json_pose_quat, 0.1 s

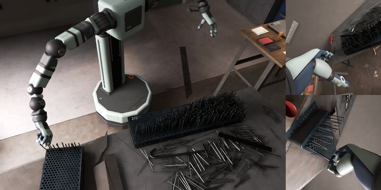R 305 -811 159, 18 -75 -64, 96 28 -6, 0, tips 15 32 91, 16 45 92, 5 37 57, -8 35 51. L 504 220 409, 0 0 -100, -100 0 0, 81, tips 13 10 103, 18 -89 104, 3 -89 105, -11 -90 102. Base. Camera 987 -880 1161, -42 49 -76, 73 68 4
{"right": {"position": [0.305, -0.811, 0.159], "rotation": [0.326, 0.531, 0.732, -0.276], "gripper": 0.000, "thumb": [0.015, 0.032, 0.091], "index": [0.016, 0.045, 0.092], "middle": [0.005, 0.037, 0.057], "ring": [-0.008, 0.035, 0.051]}, "left": {"position": [0.504, 0.220, 0.409], "rotation": [0.000, 0.707, -0.707, -0.001], "gripper": 0.081, "thumb": [0.013, 0.010, 0.103], "index": [0.018, -0.089, 0.104], "middle": [0.003, -0.089, 0.105], "ring": [-0.011, -0.090, 0.102]}, "base": [0.000, 0.000, 0.000]}

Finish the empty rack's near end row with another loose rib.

{"right": {"position": [0.304, -0.811, 0.154], "gripper": 0.001, "thumb": [0.016, 0.036, 0.089], "index": [0.016, 0.043, 0.091]}, "left": {"rotation": [0.000, 0.707, -0.707, 0.000]}}
